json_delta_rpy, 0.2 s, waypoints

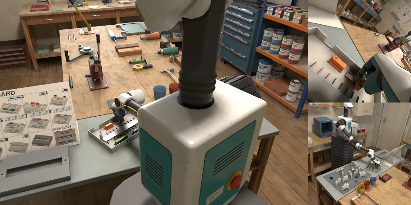R 695 -225 27, 16 -7 -98, 96 23 14, 0, tips -5 45 118, 19 42 119, 6 45 62, -10 43 56, -22 42 51. Base. Camera -277 307 812, 66 -52 -53, -62 -78 -1

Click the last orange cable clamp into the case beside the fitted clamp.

{"arm": {"position": {"x": 0.0, "y": -0.3, "z": 2.9}, "thumb": {"thumb_x": 22.4, "thumb_y": 20.3, "thumb_z": -6.6}, "index": {"index_x": 1.9, "index_y": -11.1, "index_z": -6.8}, "middle": {"middle_x": 0.0, "middle_y": 0.0, "middle_z": 0.6}, "ring": {"ring_x": -0.1, "ring_y": 0.3, "ring_z": -0.2}, "little": {"little_x": 0.6, "little_y": -0.4, "little_z": 0.3}}, "base": {"forward": 0.1, "left": 0.0, "turn_left": 0.0}}
